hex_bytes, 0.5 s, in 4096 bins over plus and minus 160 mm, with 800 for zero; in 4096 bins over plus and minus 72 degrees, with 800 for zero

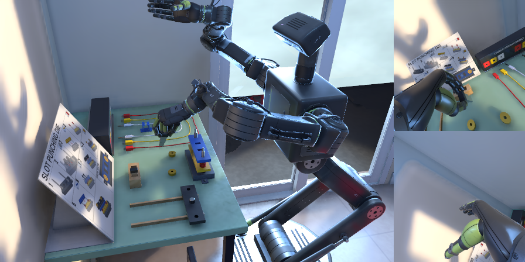R -115 251 1210, -72 -17 -67, -68 -2 73, 96, tips 15 -12 123, 21 106 124, 4 106 125, -13 107 122, -28 104 102. L -115 653 1051, -27 96 11, 94 24 24, 21, tips 15 -25 124, 23 -62 126, 7 -61 126, -10 -42 56, -22 -42 51. Camera 815, 0 52 85, 100 0 0

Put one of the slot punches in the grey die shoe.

8018057FA8008008000008008008008008008008008008008008008008008008008C6CE261F6297087F7EFA800800800800800800800800800800800800800800800
